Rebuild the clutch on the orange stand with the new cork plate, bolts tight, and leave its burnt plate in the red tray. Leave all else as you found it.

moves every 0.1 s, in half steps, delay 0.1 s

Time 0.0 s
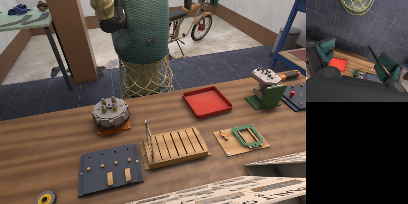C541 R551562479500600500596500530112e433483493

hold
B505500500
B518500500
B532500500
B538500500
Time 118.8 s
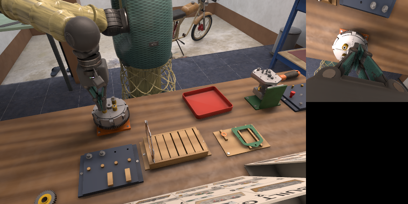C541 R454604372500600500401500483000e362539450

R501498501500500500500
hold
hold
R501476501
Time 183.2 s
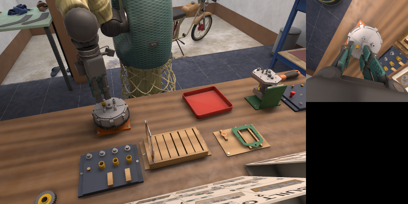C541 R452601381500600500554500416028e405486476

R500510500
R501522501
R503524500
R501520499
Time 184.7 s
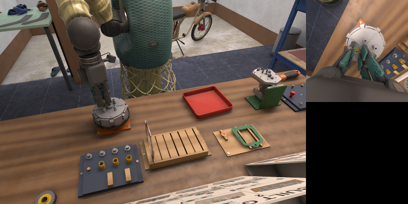C541 R452607381500600500554500416012e406488474

hold
R500498500
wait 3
R501470501
R501442496500498500500e490490518
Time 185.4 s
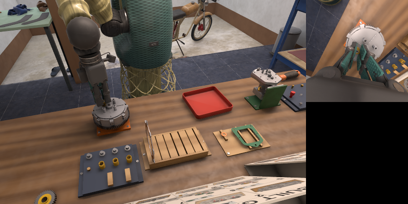C541 R452607381500600500554500416012e406488474

R500446469500482500500e482508496
R496474436499462501500e480532460
R495500404500446500500e478556429
R493510388500434500500e480572412
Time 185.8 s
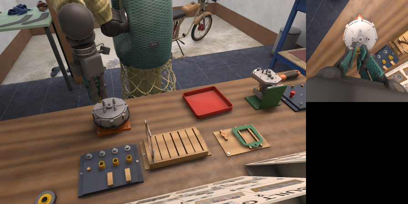C541 R452597372500600500569500428012e403489473

R495514384500430500500e487580408
R495516381497428500500e496584411
R493518380497428500500
R493520383497430500500
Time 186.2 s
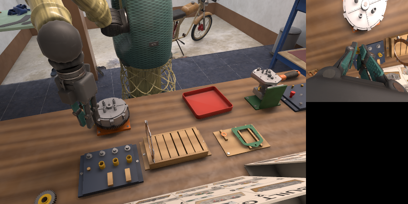C541 R450600347500600501596501472012e401506453

R495536398497438500500
R496556417497450500500
R497568452497470500500
R499566482e497536477
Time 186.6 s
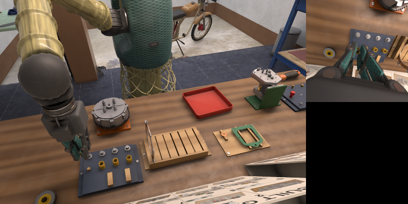C541 R449608326500600501599500513012e406524437

R500540500
R503516503
hold
R501500501
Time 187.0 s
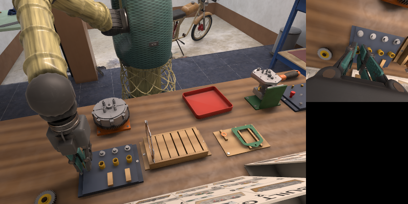C541 R449616326500600500599500515012e405529434

hold
hold
R501506501
R501514501
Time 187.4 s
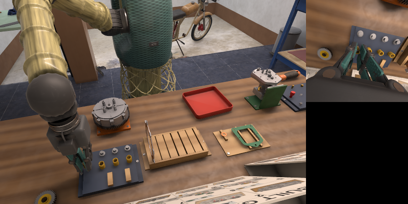C541 R449616326500600500599500515012e405529434

R501524501
R500526500
R500516500
hold
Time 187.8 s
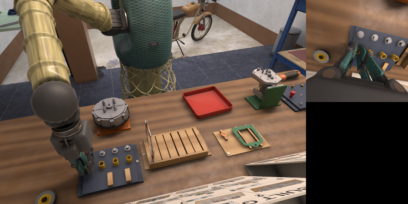C541 R449621326500600500599500515012e405530433

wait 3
R500502500
hold
hold
R500502500500500500510
R500502500500500500507
hold
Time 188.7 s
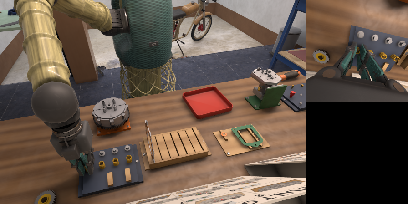C541 R449621326500600500599500515015e405530433

hold
R501480501
R501450501
R504430510500496500500
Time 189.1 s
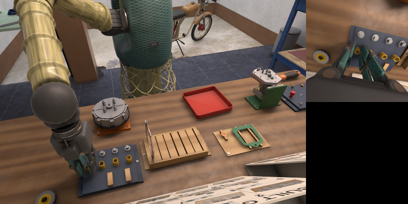C541 R449621325500600500599500515020e405530433

R506430525500488500500e484470524
R510450550500476500509e467466532
R513472578500462500500e450460544
R515484598500454500500e442458549
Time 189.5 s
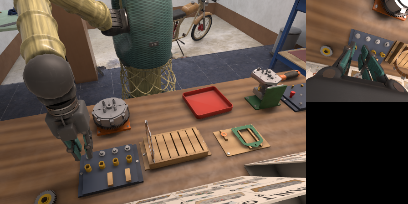C541 R450607331500600499597500524019e402523439

R518484606501450501500e440464551
R518486603503450500500
R518488603503448500500
R517488602501450499500
